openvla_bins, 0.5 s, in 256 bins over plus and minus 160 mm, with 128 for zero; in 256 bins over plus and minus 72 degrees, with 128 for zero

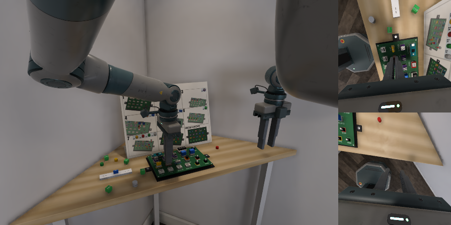R 373 122 724, 0 95 32, 93 -12 34, 40. L -4 180 731, 0 94 33, -35 -31 88, 4. Base. Camera 449, 0 -95 -32

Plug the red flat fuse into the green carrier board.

128 128 128 128 128 128 79 129 131 129 128 128 128 1 128 128 128
